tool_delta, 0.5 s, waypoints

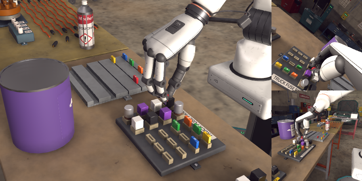R 84 441 720, -6 100 -3, -85 -7 -52, 1, tips 22 55 176, 33 78 178, 9 77 177, -14 61 79, -31 59 72. Base. Camera 532, 1 52 85, 100 -2 0

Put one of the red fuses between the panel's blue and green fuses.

R594499529500502498499t503528489i497485494m499488494r500500500l501500500 B500500500
